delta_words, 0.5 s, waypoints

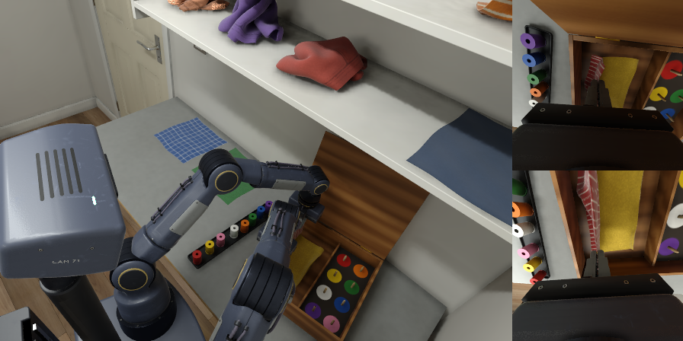R 144 919 541, -1 100 1, 81 1 -59, 2. L 244 918 677, -2 100 1, 82 2 -58, 2. Base. Camera 1835, 7 70 71, 99 -10 0

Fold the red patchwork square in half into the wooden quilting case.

R right 27 down 21 near 20 tipaway 3 tipleft 4 open 1 L right 27 down 21 near 20 tipaway 3 tipleft 4 open 1 B500500500
